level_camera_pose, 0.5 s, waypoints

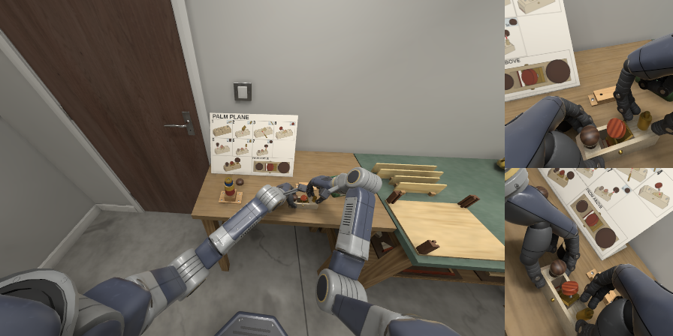R 256 566 423, 0 100 0, -41 0 91, 22, tips 15 29 124, 24 67 125, 6 65 125, -10 39 63, -21 40 57. L 177 597 430, 53 85 -1, -3 1 -100, 32, tips 15 -23 124, 24 -69 125, 6 -70 125, -10 -43 56, -22 -42 51. Base. Head 6 43. Camera 625, 0 68 73, 100 0 0
R564641356500600500459500591022t500500500i500500500m500500500r500500500l500500500 L544649358553585499497501400032t500500500i500500500m500500500r500500500l500500500 B500500500 E500500

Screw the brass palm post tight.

R564641356500600500429500571021i500498500r500501502l500499502 L544650357553585499497500400017t502467489i499516495m499516494
